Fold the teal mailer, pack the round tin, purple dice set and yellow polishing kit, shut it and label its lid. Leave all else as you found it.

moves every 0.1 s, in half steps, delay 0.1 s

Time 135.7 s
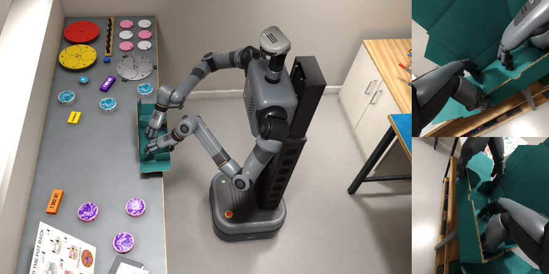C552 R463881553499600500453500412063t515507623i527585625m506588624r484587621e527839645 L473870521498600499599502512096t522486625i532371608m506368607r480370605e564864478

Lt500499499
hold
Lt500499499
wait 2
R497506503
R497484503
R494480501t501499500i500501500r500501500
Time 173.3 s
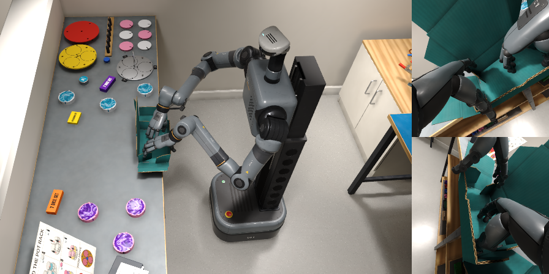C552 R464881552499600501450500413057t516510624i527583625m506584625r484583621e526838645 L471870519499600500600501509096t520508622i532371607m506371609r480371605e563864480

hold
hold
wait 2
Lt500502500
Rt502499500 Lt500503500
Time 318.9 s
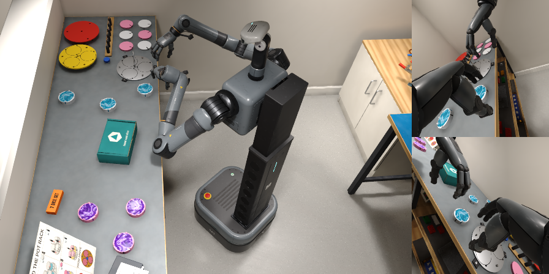C552 R466846664480597486419476446062t517507624i527586625m506586624r484586621e575826659 L469851621497598518547517413072t517498623i528409625m506409624r483409621e475845509

B483502426
L499500498 B484502430
B485501435
B486501439
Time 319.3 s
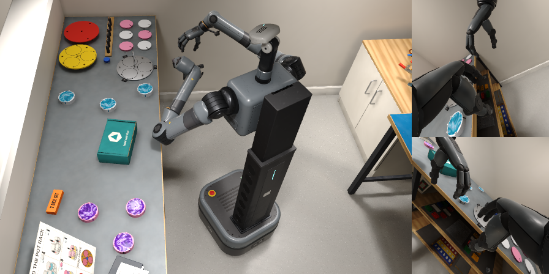C552 R501846682477597491409476466062t517507624i527586625m506586624r484586621e605826652 L493851639501598518525518405072t517498623i528409625m506409624r483409621e473845528

R498500500 L498500500 B487501444
R498500500 L498500500 B489501451
R496500499 B491501459
B493501466
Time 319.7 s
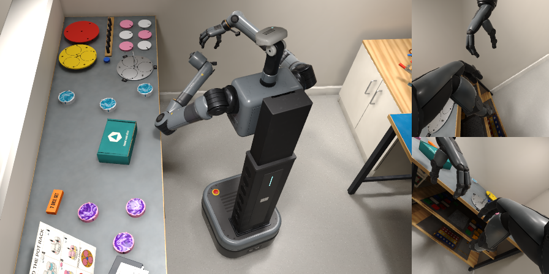C552 R528846689476597495405476482062t517507624i527586625m506586624r484586621e627826642 L514851648504598518508518402072t517498623i528409625m506409624r483409621e475845543

L496502499500498500500 B494501474
B496501482
B498501489
R496500499 L498498500 B498501497
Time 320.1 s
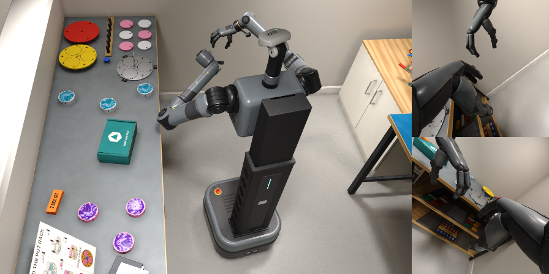C552 R542846691476597497403476490062t517507624i527586625m506586624r484586621e636826635 L524851652505598518501518402072t517498623i528409625m506409624r483409621e477845549

L498500500 B495501503
B488501510
B480500517
B472500525
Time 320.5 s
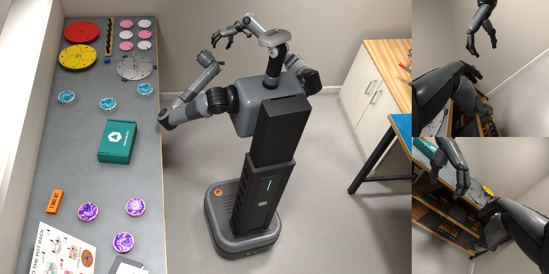C552 R542846689476597497403476491062t517507624i527586625m506586624r484586621e637826633 L525852650505598517501517401072t517498623i528409625m506409624r483409621e478845547

L499496494 B465500532
R499496496 B459499536
R499498498 B453498543
B448498546
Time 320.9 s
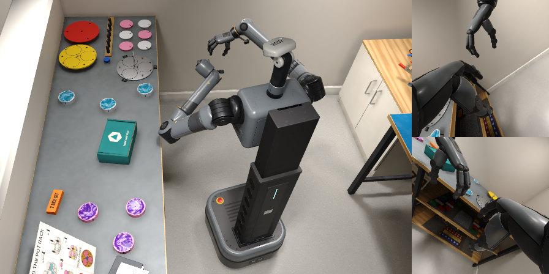C552 R534846668476597495405476482062t517507624i527586625m506586624r484586621e632826618 L520851627504598518509517402072t517498623i528409625m506409624r483409621e483845517

B443497548
B439496551
L501498496 B435496554
B432496553
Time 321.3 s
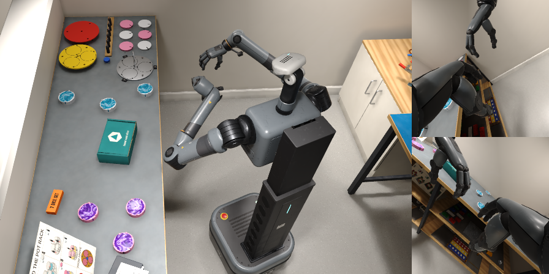C552 R525846639477597492407476471062t517507624i527586625m506586624r484586621e629826604 L516851597502598518521517404072t517498623i528409625m506409624r483409621e491845487

B430495553
B428495555
B428495553
B428495551
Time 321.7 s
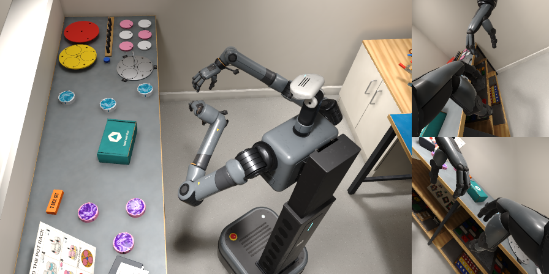C552 R518846598479597489413476456062t517507624i527586625m506586624r484586621e626826581 L516851555499598518537518409072t517498623i528409625m506409624r483409621e510845443

B429496551
B432496548
L501500502 B434496547
B438496545
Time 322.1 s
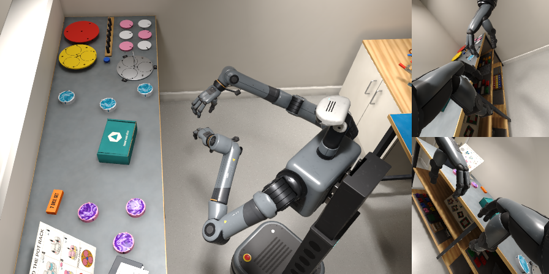C552 R520846552481597486423476441062t517507624i527586625m506586624r484586621e630826552 L526851509495598518552518417072t517498623i528409625m506409624r483409621e543845393

B441497541
B446497537
L501500504 B451497534
B457498530
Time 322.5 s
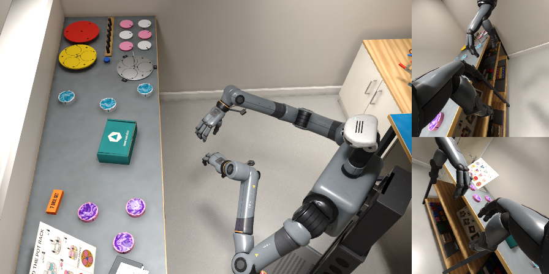C552 R527845519483597483431476432062t517507624i527586625m506586624r484586621e635826534 L538851478493598517563518424072t517498623i528409625m506409624r483409621e569845366

B464498524
R499502504 B470499519
B477499514
R499502506 L499502504 B485499508
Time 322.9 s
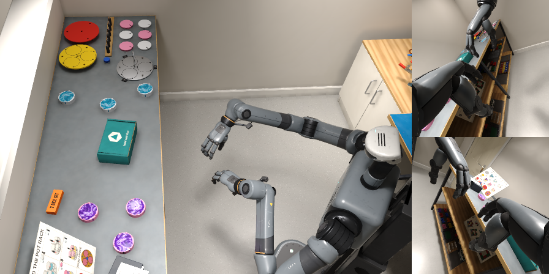C552 R532845501484597482436476427062t517507624i527586625m506586624r484586621e638826526 L546851461492598517568518429072t517498623i528409625m506409624r483409621e582845354

B492499505
hold
hold
hold
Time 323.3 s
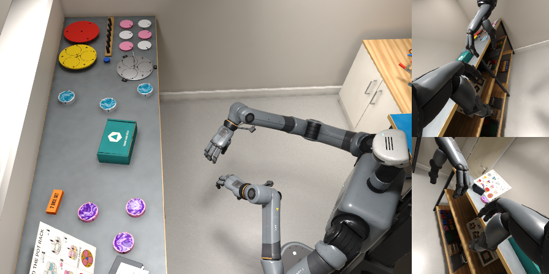C552 R535846498484597482437476426062t517507624i527586625m506586624r484586621e641826524 L550851457491598516569518430072t517498623i528409625m506409624r483409621e587845351

hold
hold
hold
hold
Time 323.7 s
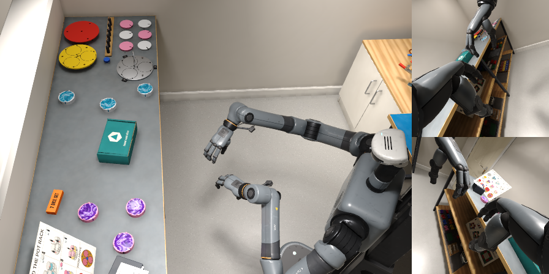C552 R534846498485597482437476426062t517507624i527586625m506586624r484586621e641826524 L549851457491598516569518430072t517498623i528409625m506409624r483409621e587845351

hold
hold
R502500499
R519482515500510500500 L487494476500496500500 B500500500
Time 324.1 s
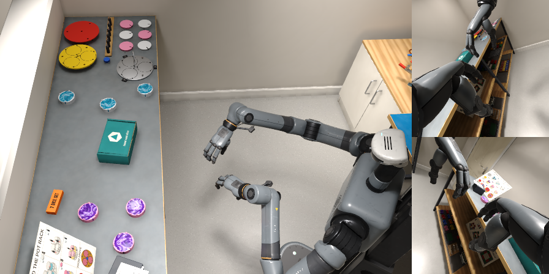C552 R534846497485597481437476426062t517507624i527586625m506586624r484586621e640826523 L549851457491598516569518430072t517498623i528409625m506409624r483409621e587845351

R551454543500530502500 L462484437498490500500
R578432562499542504500 L448474409498488500500
R589424567499546504500 L446470401498486500500
R585424566498546501500 L444472400496484499500
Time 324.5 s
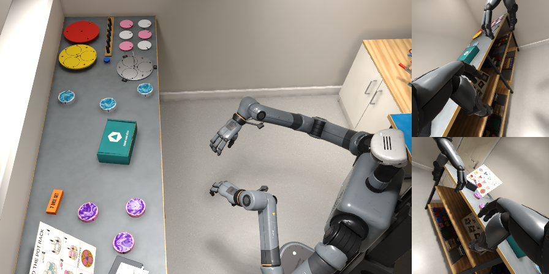C552 R546835507479597486423474442062t517507624i527586625m506586624r484586621e658830534 L540848443491598515574517435072t517498623i528409625m506409624r483409621e591841340

R581428565498546501500 L437476401496484499500
R581428567498546501500 L435476400496484499500
R581428567500544502500 L439474403496486499500
R583426567500544502500 L441472404498486500500
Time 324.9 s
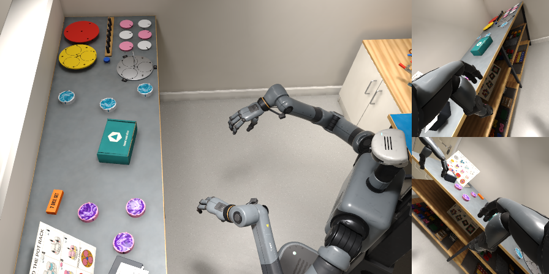C552 R561821520473596492409472469062t517507624i527586625m506586624r484586621e671829539 L528843424490599512581515443072t517498623i528409625m506409624r483409621e594838333

R583426567498546501500 L441474402498484500500
R583426567498546501500 L440474399496484499500
R581428567500546502500 L439474401496484499500
R564444552500536500500 L439474401496484499500
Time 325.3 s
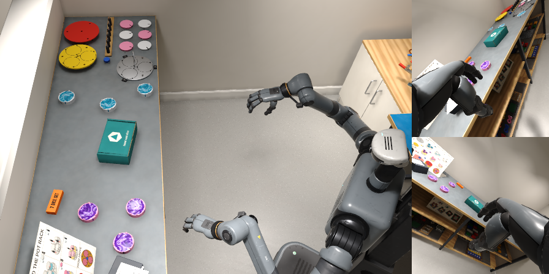C552 R579805534469595500405469501062t517507624i527586625m506586624r484586621e686824543 L515837402490599509587513452072t517498623i528409625m506409624r483409621e597834328

R529472525500518500500 L441474404496484499500
R506492510 L439474403496484499500
L437476401496486501500
L437476401498486501500
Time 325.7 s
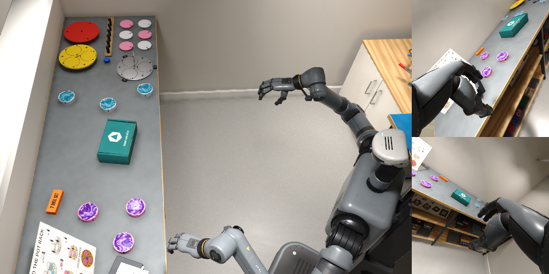C552 R588797541469595506407468516062t517507624i527586625m506586624r484586621e690821544 L502831380490599506592511462072t517498623i528409625m506409624r483409621e596830326

L441474404498484500500
L455478423498486500500
R500500500 L480488464
L496498493
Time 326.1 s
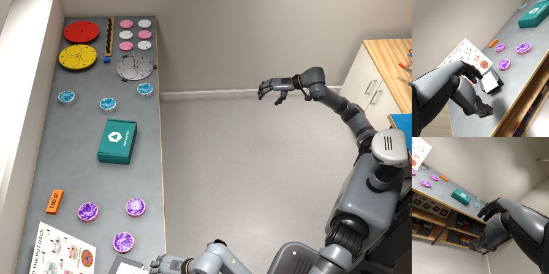C552 R588797541469595506406469516062t517507624i527586625m506586624r484586621e690821545 L490827360490599504595510472072t517498623i528409625m506409624r483409621e592824326

hold
hold
hold
hold
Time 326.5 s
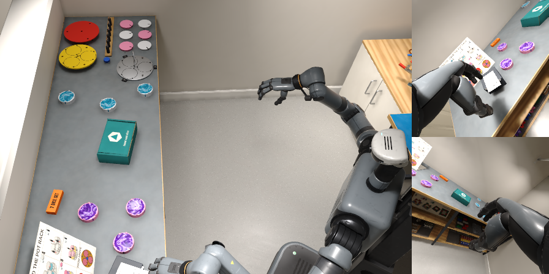C552 R588797541469595506406469516062t517507624i527586625m506586624r484586621e690821545 L489826359490599503596511472072t517498623i528409625m506409624r483409621e592823326

hold
R500500498 L500500502
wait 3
Li500499500
L500500500t500503500i500495500m500497500r501507500
Lt500509500i501491501m500492501r503531490
